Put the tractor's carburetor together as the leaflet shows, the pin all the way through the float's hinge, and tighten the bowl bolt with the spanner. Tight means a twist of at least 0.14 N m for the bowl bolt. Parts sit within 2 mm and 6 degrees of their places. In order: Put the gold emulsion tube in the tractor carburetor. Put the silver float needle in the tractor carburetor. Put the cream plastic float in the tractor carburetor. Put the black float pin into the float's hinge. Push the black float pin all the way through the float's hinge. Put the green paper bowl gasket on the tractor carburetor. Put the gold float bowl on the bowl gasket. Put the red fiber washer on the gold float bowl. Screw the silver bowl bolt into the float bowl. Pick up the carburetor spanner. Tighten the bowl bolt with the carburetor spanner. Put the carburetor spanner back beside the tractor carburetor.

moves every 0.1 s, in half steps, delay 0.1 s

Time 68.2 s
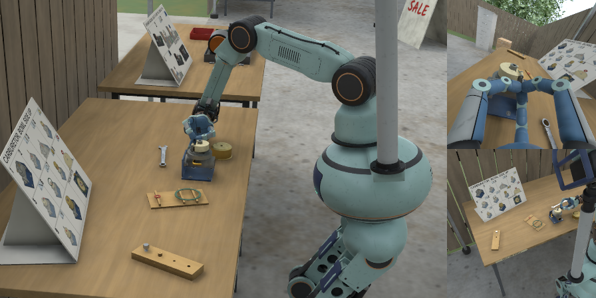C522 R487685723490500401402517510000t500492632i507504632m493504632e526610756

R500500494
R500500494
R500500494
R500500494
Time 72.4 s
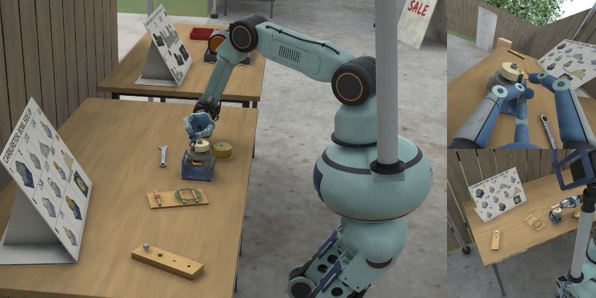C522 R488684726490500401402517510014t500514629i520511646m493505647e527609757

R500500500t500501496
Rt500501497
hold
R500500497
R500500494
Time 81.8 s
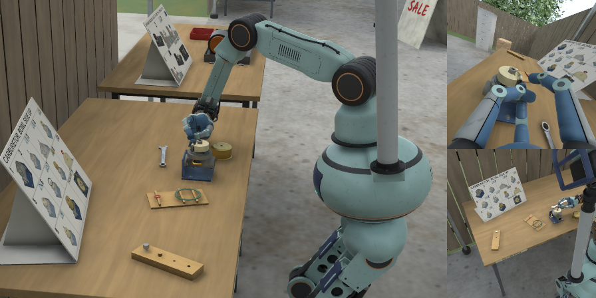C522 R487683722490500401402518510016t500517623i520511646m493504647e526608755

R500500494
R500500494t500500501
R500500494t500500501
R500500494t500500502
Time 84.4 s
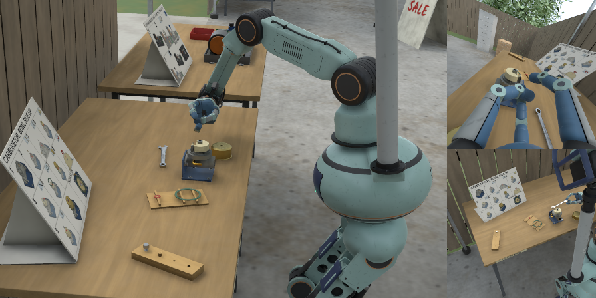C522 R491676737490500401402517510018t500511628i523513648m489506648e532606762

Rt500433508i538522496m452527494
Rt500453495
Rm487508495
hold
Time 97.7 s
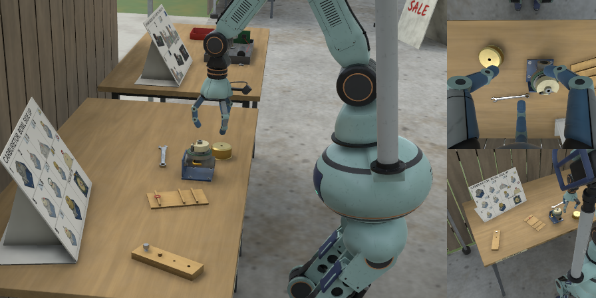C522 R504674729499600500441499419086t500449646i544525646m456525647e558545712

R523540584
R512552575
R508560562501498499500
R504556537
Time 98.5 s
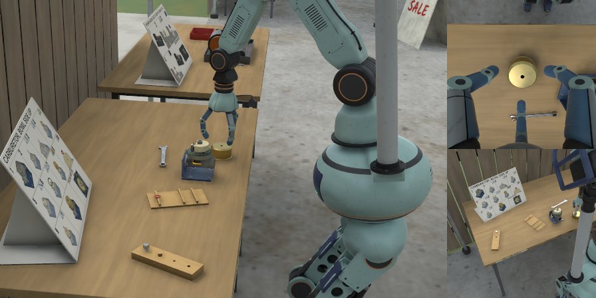C522 R508691750500600500442500419086t500449646i544525646m456525647e548555726

hold
R497518497
R496534496
R497538497
R499534499
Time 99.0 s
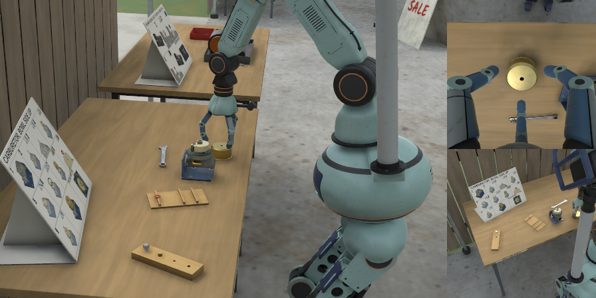C522 R508695750500600500442500418086t500449646i544525646m456525647e545557727

R501530499
R501526499
R500516500
hold
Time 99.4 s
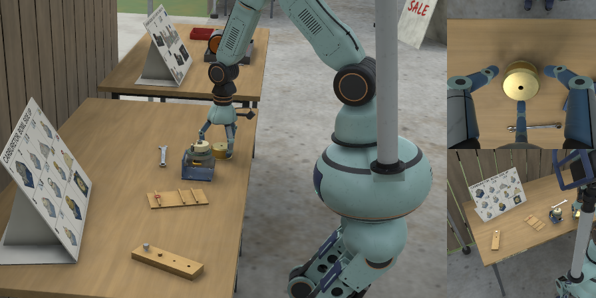C522 R508702749500600500442501419086t500449646i544525646m456525647e541561729

hold
hold
Rt500512500i489494500m510494500
hold
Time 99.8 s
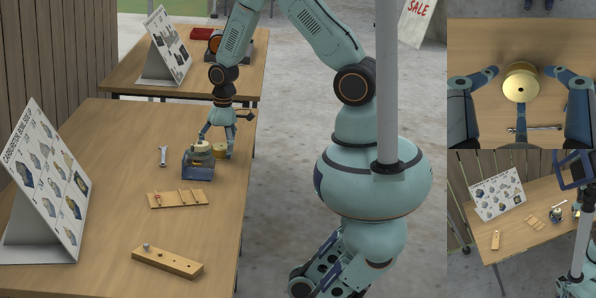C522 R508702750500600500442500419085t500449646i544525646m456525647e541562729

Rt500512500i489494500m511494500
Rt500512500i490494500m511494500
Rt500502499i497498499m503499499
Rt500504498i493496498m507496498
Rt500508497i488493496m511493496
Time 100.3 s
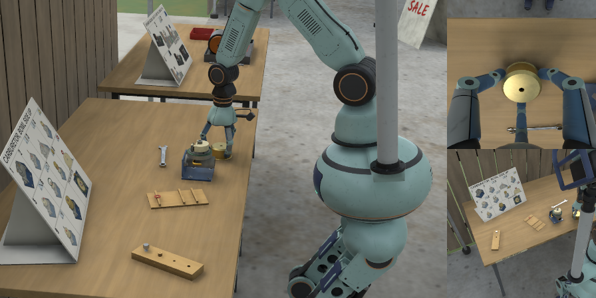C522 R508702750500600500442500419064t500460647i535520647m465520647e541561729

Ri489493497
Rm510495497
hold
hold
R500476500
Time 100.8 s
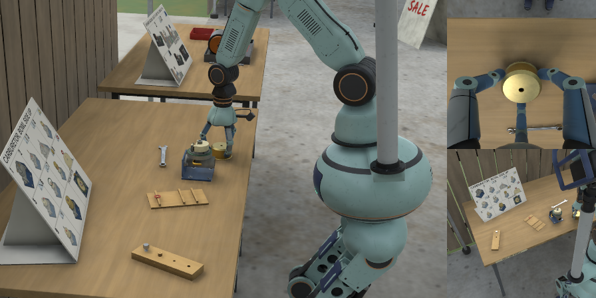C522 R508702750500600500442500419063t500461646i534519646m466519646e541562729

R499450499
R495430490
R488418481
R479414467
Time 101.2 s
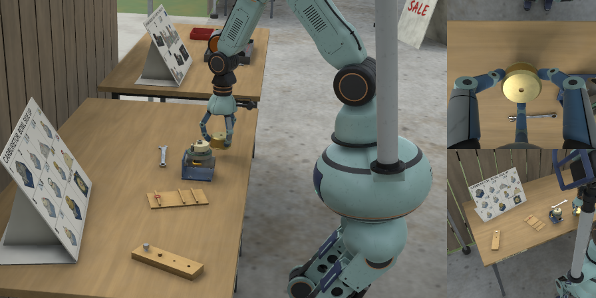C522 R507691748500600500442500419063t500461646i534519646m466519646e546556726

R470418453
R461428439
R457442432
R455452425
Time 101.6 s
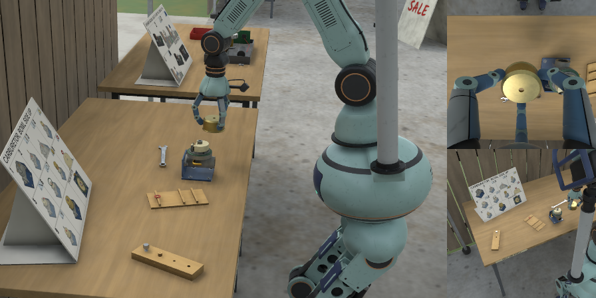C522 R500673737500600501442501419063t500461646i534519646m466519646e555548717

R458464419
R459480415
R465498421
R475516441
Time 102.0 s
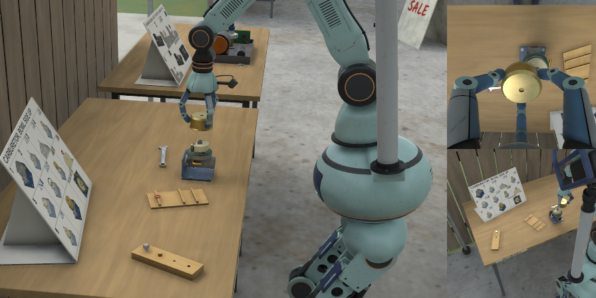C522 R491667719500600501442501419063t500461646i534519646m466519646e556546709

R488530469
R495524487
Rm509494498
hold
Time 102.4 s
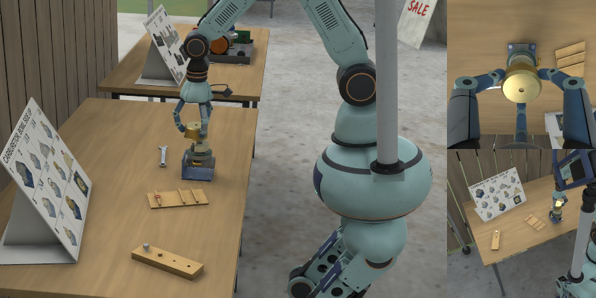C522 R489671712501600500442501419063t500461646i534519646m466519646e551549707

hold
hold
R511510500
R520522499
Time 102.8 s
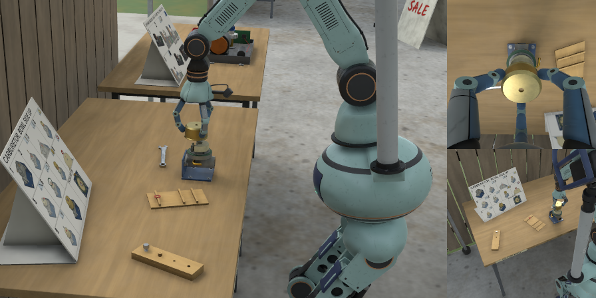C522 R489672712500600500442500418063t500461646i534520646m466519646e551549707

R514528500
R504530498
R501530499
R500528500
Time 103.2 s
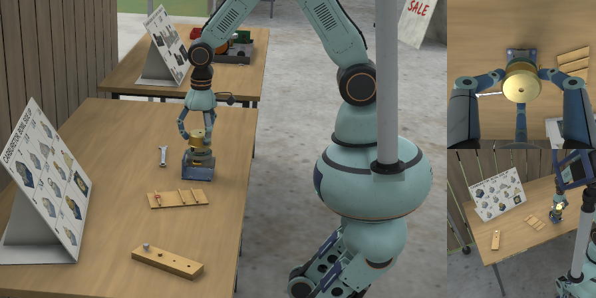C522 R491678712500600500442500419063t500461646i534520646m466519646e550550707

R500516500
hold
R500500500
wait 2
R500502500
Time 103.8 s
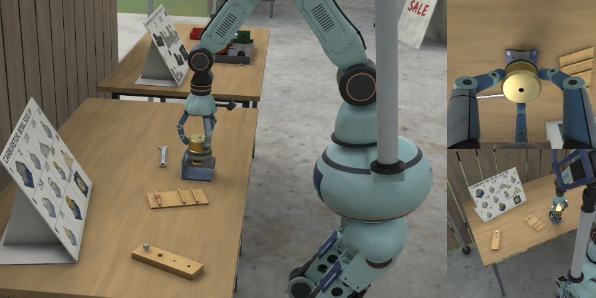C522 R491681712500600500442500419063t500461646i534520646m466519646e547552707

R500504500
R500506500i490492497
R500506500
R500506500
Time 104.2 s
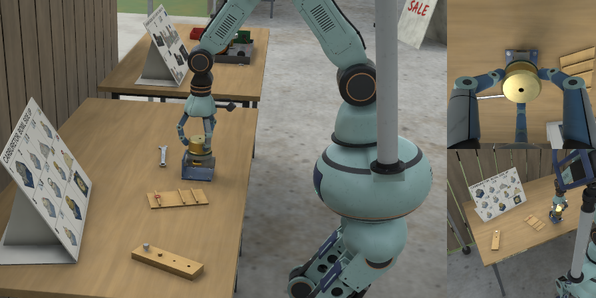C522 R491682712500600500442500419063t500461646i534519646m466519646e547552707

R500506500
R500506500
R500506500
R500500500
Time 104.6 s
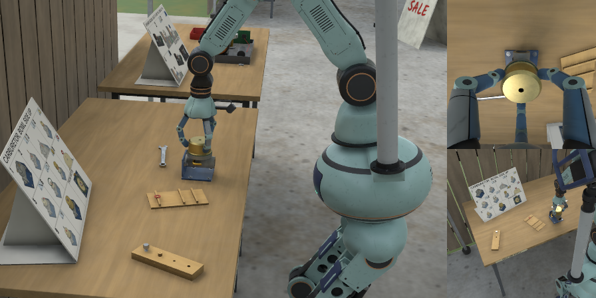C522 R491683712500600500442500419063t500461646i534519646m466519646e546553707

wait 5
Rt500506499i493496499m506496499
Rt500501500i498499500m501499500
Rt500498500i501501500m499501500
Rt500496500i503501500m497502500
Rt500494500i506503500m494503500
Rt500495500i506503500m495503500
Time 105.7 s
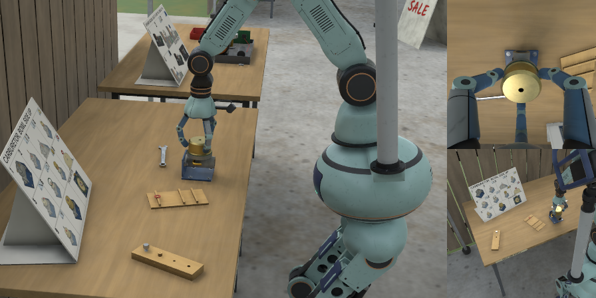C522 R491683712500600500442500418068t500457646i536520646m464520646e546553707

Ri504503500
hold
Ri500501500
Rm500501500
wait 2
R500488500
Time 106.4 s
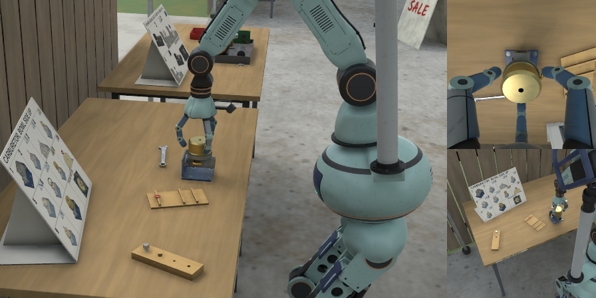C522 R491683712500600500442500419078t500453646i541524646m460523646e546553707

R500476500
R500470500
R500472500
R500482500
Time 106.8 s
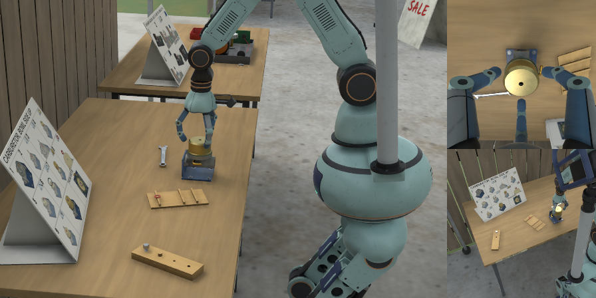C522 R491678712500600500442500418078t500453646i541524646m460523646e549551707

hold
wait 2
Rt500498501i502501501m498501501
Rt500489502i509505502m491505502
Rt500478503i519511502m480511502
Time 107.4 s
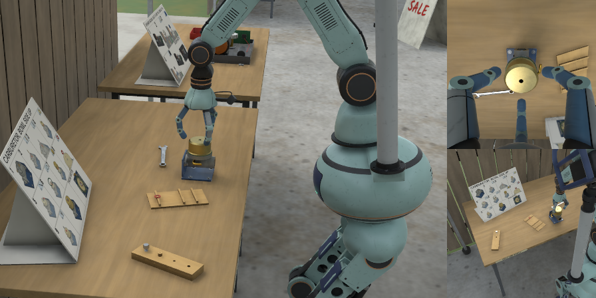C522 R491677712500600500442500418079t500453647i541524647m459524647e550550707

Rt500474501i525514500m475515500
Rt500479499i521512498m479512498
Rt500486497
hold
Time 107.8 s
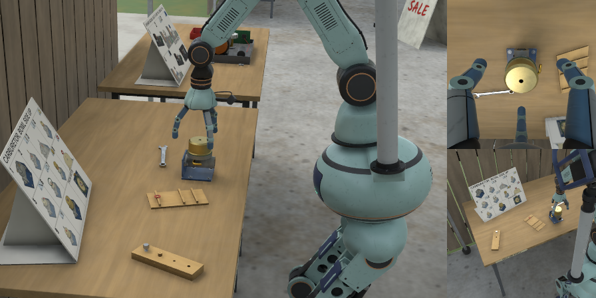C522 R491677712500600500442500418136t500424649i566538648m434538648e550550707

hold
hold
R488486481500490500500t500513500i490494500m510494500
R475470457500480500500
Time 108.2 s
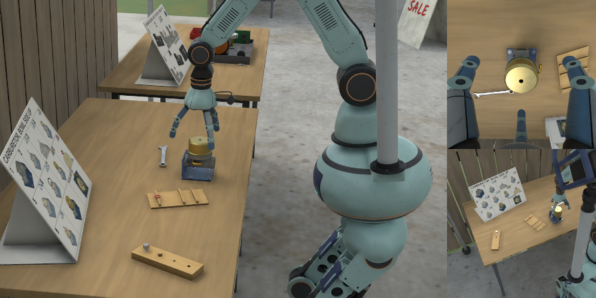C522 R491677712500600500442500418142t500417646i571541647m430541647e550550707

R465462437500472500500t500511499i491495499m509495499
R456464424500466500500t500507499i492495499m508495499
R452482417500464500500t500505500i491495500m509495500
R449504417500464500500t500505500i490494500m510494500
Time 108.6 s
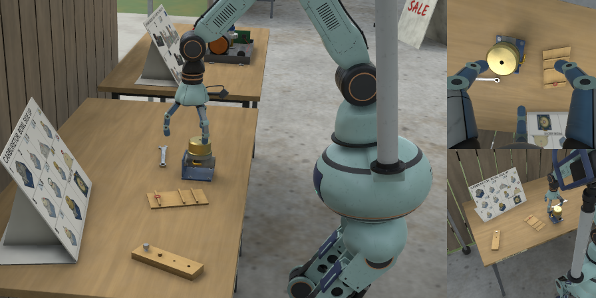C522 R484669699500600501460501408118t500433646i558533647m442533647e550550702

R449528420500462500500t500506500i490494500m510494500
R451546427497462500500t500507500i490494500m510495500
R455560434497464500500t500508500i490494500m510494500
R458570439499464501500t500508500i490494496m510494496
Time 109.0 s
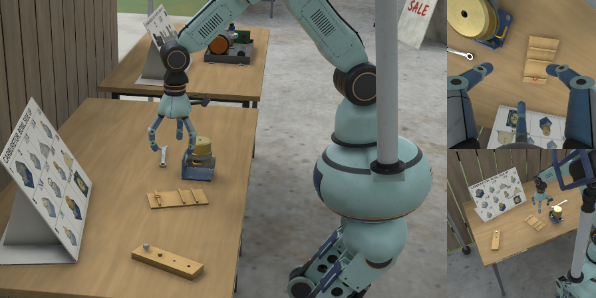C522 R473674681501600501488501401094t500440646i546526647m454526647e540557695

R463576446499464501500t500509500i490494492m510494492
R469576454499466501500t500509500i489494488m511494488
R479566470499472501500t500511497i489494490m511494490
R490552485499480501500t500512492i490494494m510494494
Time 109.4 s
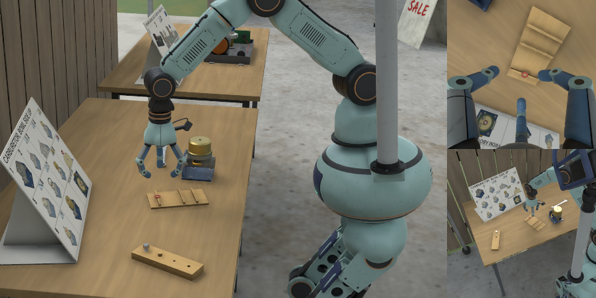C522 R465690669501600501514500401066t500451647i532518639m468518639e529571687

R496528496499490501500t500512489i491495497m509495497
R500510500t500511490
Rt500509493i495497499m505497499
Rt500507497i496498500m504498500
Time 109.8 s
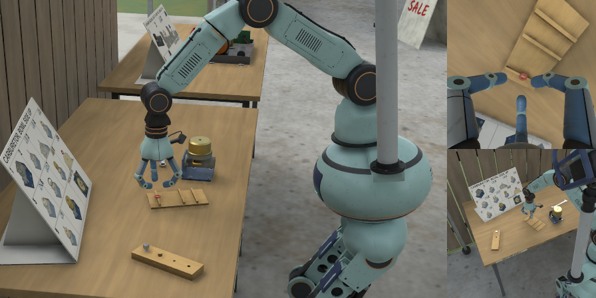C522 R464697667500600500524500403039t500467636i521512633m479512633e525576686

Rt500506499
Rt500505500
Rt500505500
Rt500503499i498499499m501499499
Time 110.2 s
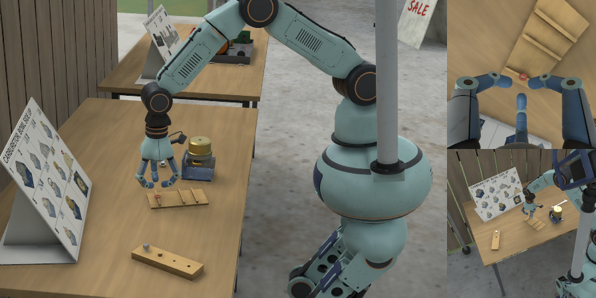C522 R464697667500600500524500403027t500476633i517510633m483510633e525576686

Rt500504498i495497497m505497497
Rt500501500i499499500m501499500
Rt500501501i502501501m499501501
hold
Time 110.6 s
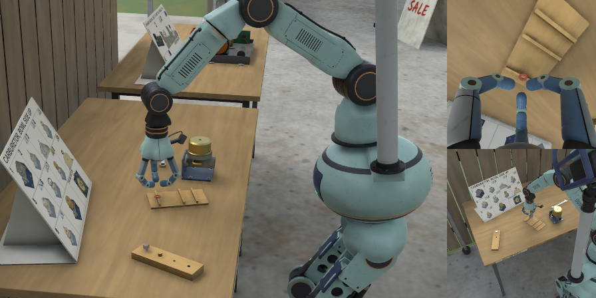C522 R464697667500600500524500403020t500480631i514508631m485508631e526576686

hold
R501516499
R501530496m499500500
R501534496
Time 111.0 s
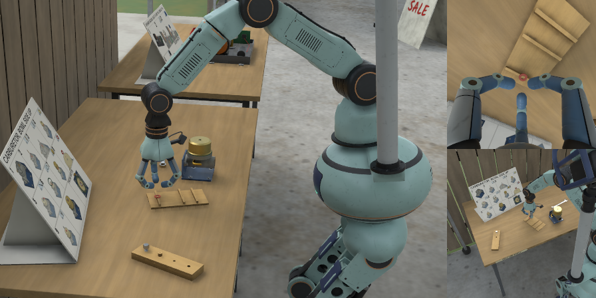C522 R464698667500600500524500403024t500480632i517510632m483510632e525576686

R501528499
R501516499
hold
hold
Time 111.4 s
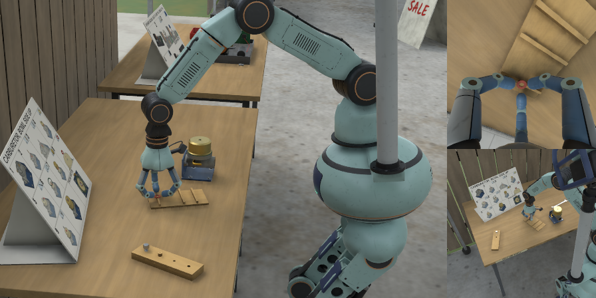C522 R464704666500600500524500403024t500480633i517510633m483510632e523580685

hold
R500502500
R500504500
R500504500
R499504501
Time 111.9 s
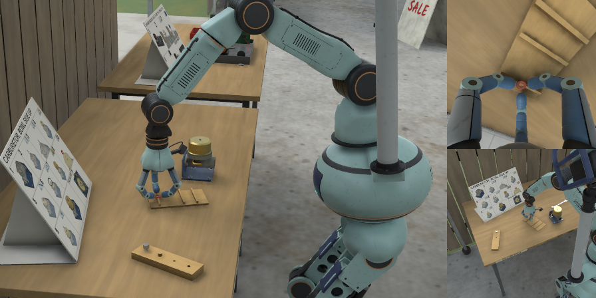C522 R465704666500600500524500403024t500480633i517510633m483510632e523580685

R499506501
R500506500
R500504500
R500500500
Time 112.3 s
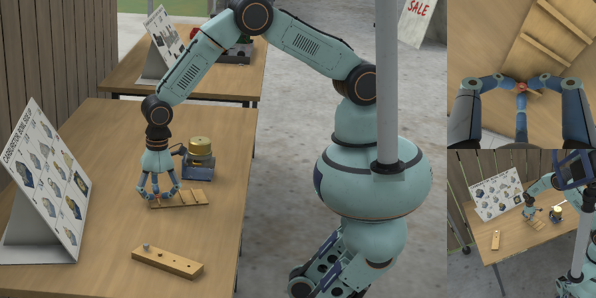C522 R464706667500600500524500403024t500480632i517510632m483510632e522581685

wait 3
Rt500500501
hold
Rt500505500i496498500m504498500
hold
Rt500505500i496497500m504498500
Rt500504500i496497500m504497500
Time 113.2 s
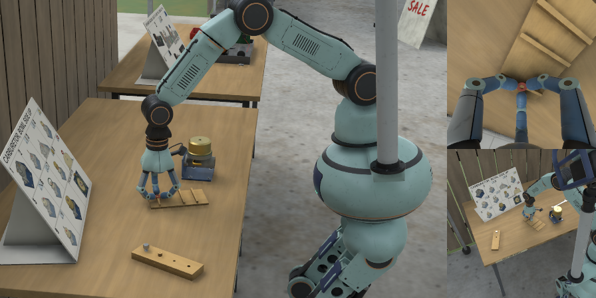C522 R464705667500600500524500403017t500485632i514508633m486508633e523581685

Rt500503500i496497500m504497500
Rt500504500i495498500m504497500
Rt500500499i498499498m502499498
Rt500501498i497499497m503499497
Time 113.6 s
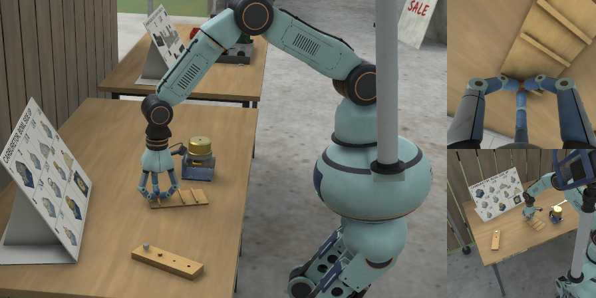C522 R464705666500600500524500403011t500487633i512506634m488507634e523580685

hold
hold
hold
R500488500
R500476500
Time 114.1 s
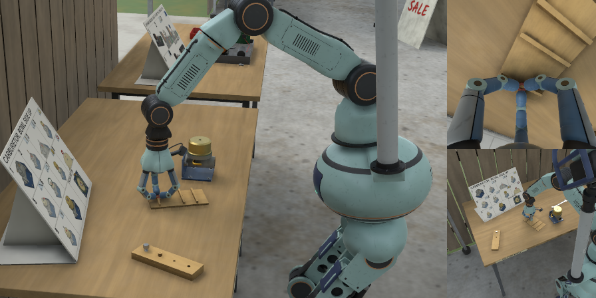C522 R464705666500600500524500403012t500487632i512506633m488507633e523581685

R506464503
R512454508500498500500
R523440522500494500500
R537430537501490499500
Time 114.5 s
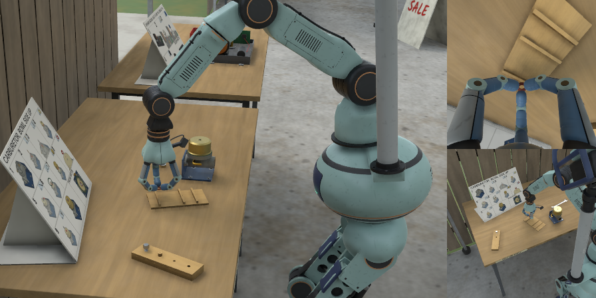C522 R466698667500600500524500403012t500487632i512506633m488507633e526575686

R545430548501490499500
R549434559500490500500
R548440569499490499500
R544448576500490497500
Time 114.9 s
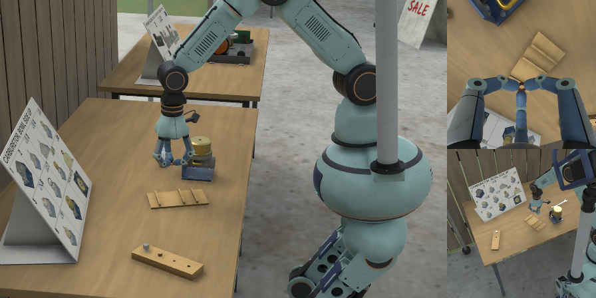C522 R475683678499600500531500405012t500487632i512506633m488507633e537561692

R541454582501490499500
R540460584501490499500
R538468585501492499500
R535480582501494499500
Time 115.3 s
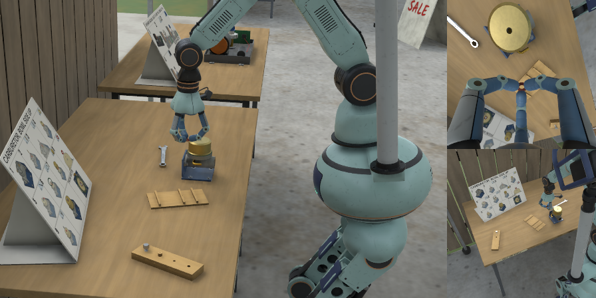C522 R484672695499600500539500408012t500487632i512506633m488507633e548551701

R528502561
R515520536
R506518517
hold
